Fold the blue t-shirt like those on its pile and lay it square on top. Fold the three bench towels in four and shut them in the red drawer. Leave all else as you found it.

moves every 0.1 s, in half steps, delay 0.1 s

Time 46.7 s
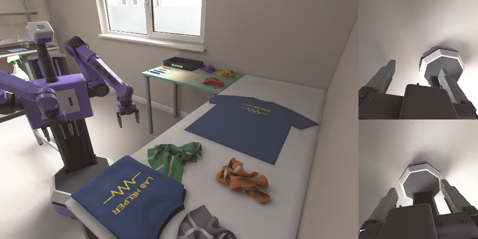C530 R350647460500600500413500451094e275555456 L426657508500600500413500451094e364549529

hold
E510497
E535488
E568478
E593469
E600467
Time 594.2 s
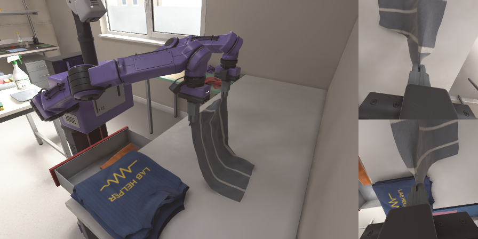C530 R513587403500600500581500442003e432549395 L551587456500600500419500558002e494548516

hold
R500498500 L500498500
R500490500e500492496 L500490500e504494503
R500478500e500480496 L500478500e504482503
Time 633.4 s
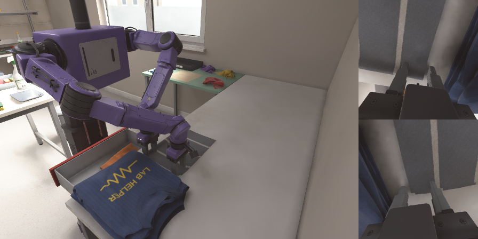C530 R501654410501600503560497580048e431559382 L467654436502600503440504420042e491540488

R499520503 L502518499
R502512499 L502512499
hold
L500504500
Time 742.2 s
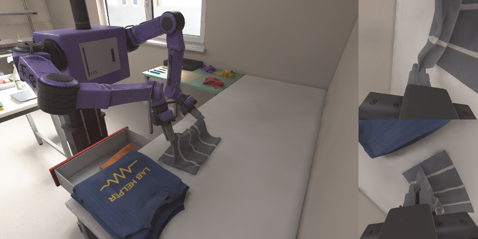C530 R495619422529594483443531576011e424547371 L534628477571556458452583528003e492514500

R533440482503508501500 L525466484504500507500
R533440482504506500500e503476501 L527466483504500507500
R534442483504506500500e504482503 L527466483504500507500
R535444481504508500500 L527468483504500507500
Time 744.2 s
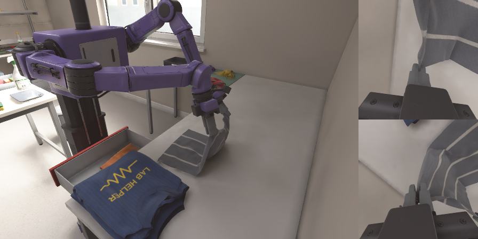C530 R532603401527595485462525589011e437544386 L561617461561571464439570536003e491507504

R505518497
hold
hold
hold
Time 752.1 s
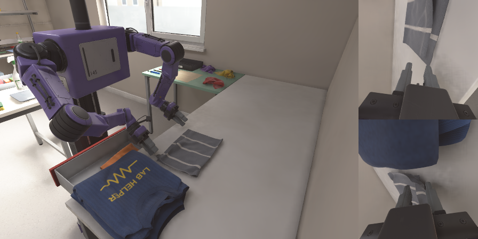C530 R473649433564567463451573548032e420576379 L510646495576543451464590523028e493548491

hold
R500492500502500504500 L500494500500498504500
R501486502506502506503 L497488499501498511503
R501476502510506510500 L496478497504496520500
R504470503515508515500 L495470496506496527503
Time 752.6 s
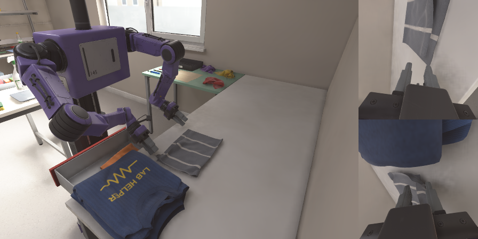C530 R473647433563569464450571550035e420574378 L510645495575546452461589523031e494543493

R505464502520510519500e496476480 L492464493508496535500
R509462500523512521500e493474479 L488462491508496539500
R511466499523516521500e494478481 L485466490507492542500
R516470496524518519503e497478486 L483472486506488540504
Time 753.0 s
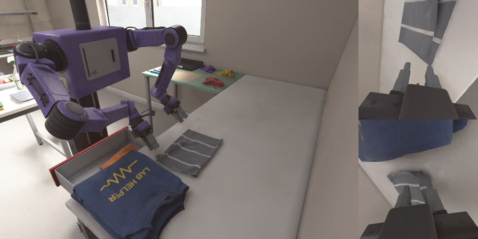C530 R474641433552580469446558561035e419569374 L508639494565563457442577526034e496523500

R521478493523524517500e500484491 L485478481505482538500
R528482489523530513500e502488495 L486480475503476535500
R534484483522532511500e504490498 L487482468502472533500
R541486480522534511503e504490500 L488482461502472533503
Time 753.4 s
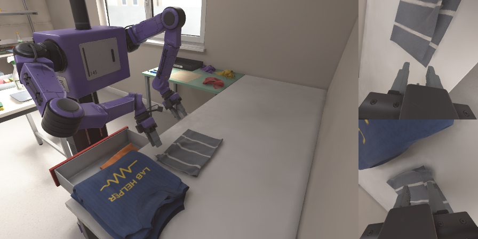C530 R478637432539588475452543576038e420567373 L506634491554577466423561519038e493509507

R546486475522534511500e505490502 L488484454502472533500
R549488473522534511500e506494503 L488486449502472533500
R553490471522534511500e509494504 L485488444504472532500
R554492470522534511500e510496506 L486490441505472534500
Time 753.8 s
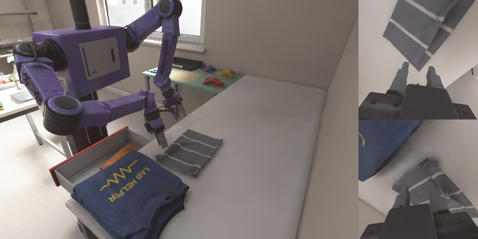C530 R486635428528594480467529590041e421566374 L504632483542587475411545505041e488500507

R552494469521534509500e511496508 L482492439503470535500
R546496472521532509503e509498509 L483494441501472531503
R531496481515522506500 L486496458501480522500e478492476
R516498491 Le509502511
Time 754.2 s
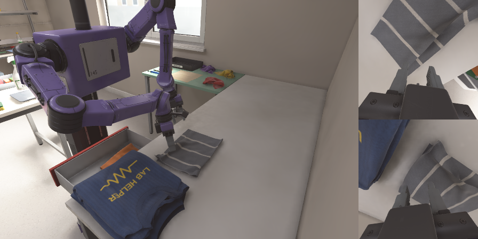C530 R495634422518598488485515598044e423565375 L501630472528594483404526489044e480496500

Le536510544
Le548516558
Le553522567
Le557530574
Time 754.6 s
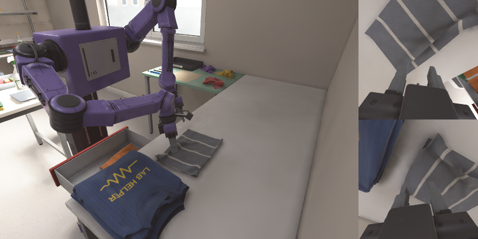C530 R496634422517598489488513598044e423565375 L500630471525595484404523487044e487499508

R501500497500502500500 L498500496500498500500e553536571
R512500489505510504500 L494500481501488506500e532528537
R526502481510522506500 L488500461501476515500
R534502474513530507500 L482504446502466517500
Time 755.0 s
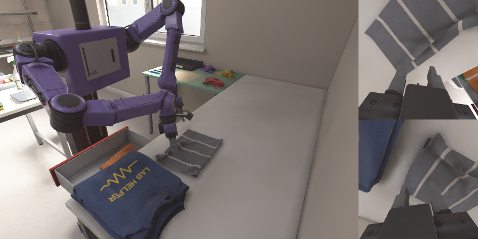C530 R497634421516598490491512599044e424565376 L500630469524596485404522483044e494504516

R537504473512532505500 L479506436501462515500
R536506474509530504500 L474510437502458512500
R536510474507530505500 L474512437502458512500
R534512474507530505500e518508524 L473516435504458511500
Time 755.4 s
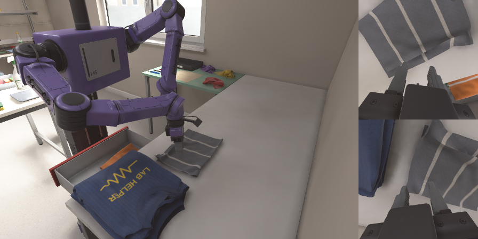C530 R504635416511599494510505599044e427565379 L496632458518598492409513461044e494509508

R534514474507530505500e517510527 L472520433504458511500
R531518474507530505500e518510529 L469524428502458512500
R531520474507530505500e519508531 L467528427502458512500
R531522474507532505500 L467530427502460512500
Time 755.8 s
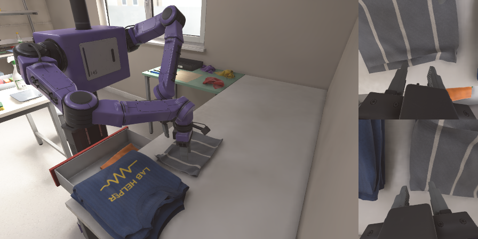C530 R510638411505600498530501595044e430566384 L490636444511599499424507436044e494518499

R530522476509530504500 L467532427503460510500
R527524478506528503500 L469532431503462510500
R522522479506524503500 L470530437502466508500
R515518482504520503500 L477526451501474506500
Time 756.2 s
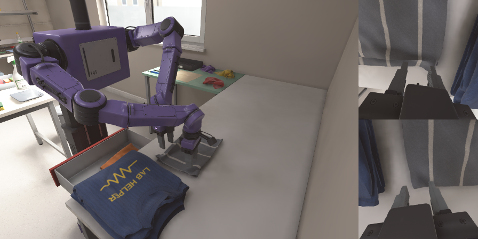C530 R515642407503600501545498589044e434567391 L485641433505600503439505421044e491529490

R511512487503514501500 L482518464500482504500
R507508496503508501500 L491510480499490503500
L495504491
hold
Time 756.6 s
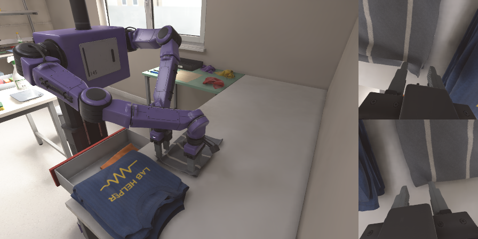C530 R517644405501600504552496585044e436567394 L483644427502600504448504415044e489533487

hold
hold
R499506498 L504506498
R502514499499498498500 L505514497
R503524501500496500500 L506524494500502500500
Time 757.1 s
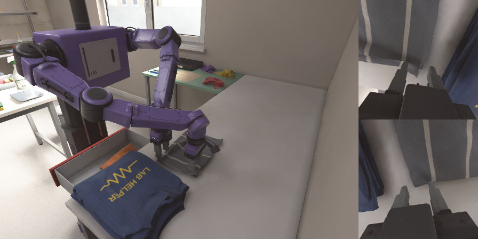C530 R517645405501600504552496585044e436568395 L483645426502600503448504415044e489534486

R503530501500492500500 L507530492502504499500
R504534503500490500500 L507536492502504499500
R503534501499490498500 L506536494502504499500
R503530501 L499530498
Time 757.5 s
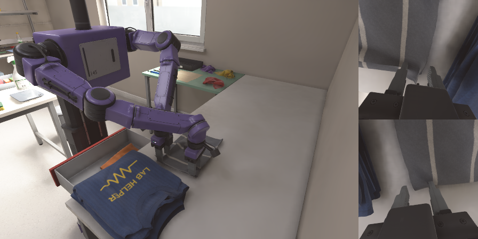C530 R518651406501600504548496588044e437570400 L484651425502600505446505416044e488540485

R500524500 L496522502
R500518500 L491518505
R500514500 L490516508
R500512500 L490512508
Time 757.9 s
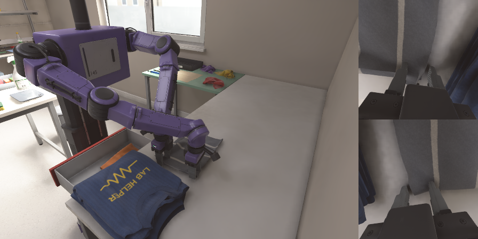C530 R518655405502600503547496588044e438571403 L483655425502600504445505416044e487542484

R500510500 L494510506
R500508500 L496508502
R500506500
hold
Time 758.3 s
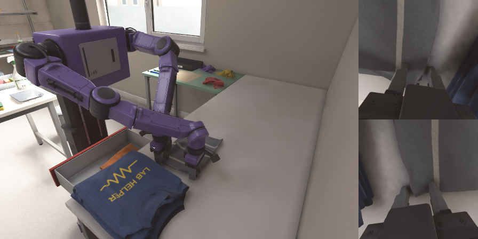C530 R518656406502600503547496588044e438571404 L482656426503600504445505416044e487543484

hold
R499506498
hold
R500506500501500502495 L500504500500502500493
R501506502 L501504502
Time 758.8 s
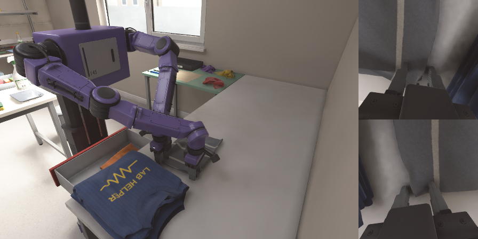C530 R518656406502600504547496588043e438571405 L482656426503600504445505416044e487543484

R503506505501500502493 L503504505500500500494
R501506506498500501500 L506504506
R502506508498500501493 L507504508501500502492e499496498
R503506510 L507504508e498496501
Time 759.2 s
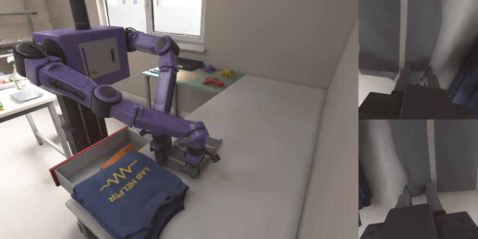C530 R518656406502600504546495588025e439571407 L482656427503600504445505417023e488542484

R505506509500500500493 L507504508500500500495
R505506509 L507504508
R502506508499500503494 L508504510500500500493
R503506510499500503500 L508504510
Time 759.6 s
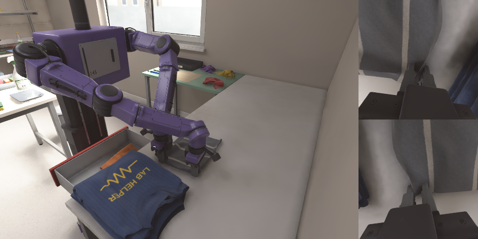C530 R519656408503600504546495589013e440570410 L483656428503600504445505417012e488541485

R503506510499500503495 L508504510501500502495
R503506510 L508504510
R501506511 L507504508
L506504506
